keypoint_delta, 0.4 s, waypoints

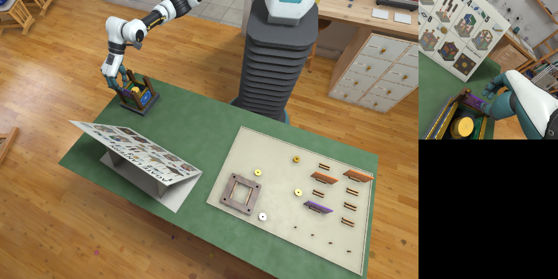R -403 662 624, -1 100 -7, -49 -7 -87, 13, tips 15 33 124, 24 61 126, 7 61 125, -10 40 65, -22 40 57. Base. Camera 823, -3 88 47, 100 4 0

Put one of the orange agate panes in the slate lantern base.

R501472501500501502496499494t500500500i500500500m500500500r500500501l500500502 B500500500
